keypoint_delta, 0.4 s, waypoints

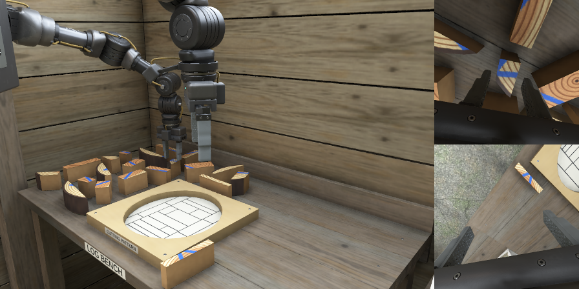R -34 203 676, 0 100 0, -16 0 99, 110. L -182 473 1416, 0 100 0, 88 0 -48, 49. Base. Camera 556, 0 29 96, 100 1 0

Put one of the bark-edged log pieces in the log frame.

R500500500 L500521500481500512520500491 B500500500
